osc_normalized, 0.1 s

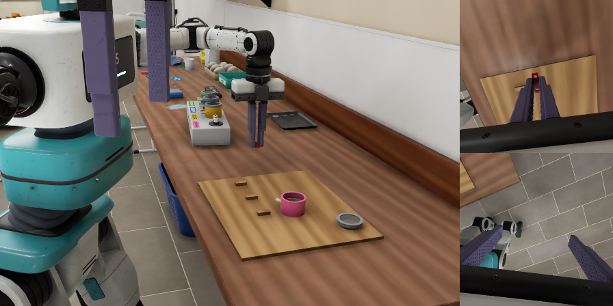R 357 -362 391, 0 0 -100, 0 -100 0, 128. L 370 352 110, 1 -1 -100, 89 45 0, 11. Base. Camera 574 -839 531, -21 91 -35, 97 23 1

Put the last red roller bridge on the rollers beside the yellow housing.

[0.000, 0.000, 0.000, 0.000, 0.000, 0.000, -1.00, -0.063, 0.139, 0.019, -0.007, 0.005, -0.013, 0.90, 0.000, 0.000, 0.000]
